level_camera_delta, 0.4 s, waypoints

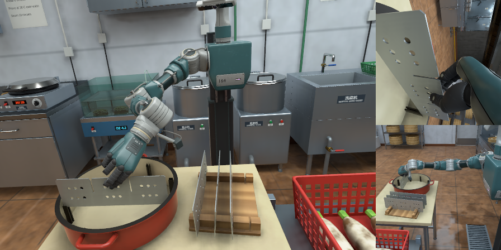R -231 354 513, -71 71 -2, 1 -2 -100, 0, tips 15 38 124, 23 50 125, 6 49 125, -10 42 56, -22 41 51. Camera 495, -3 37 93, 100 8 0

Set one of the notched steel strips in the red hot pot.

R500507499500500499500t501517494i497492497m500493496r500500500l501499501
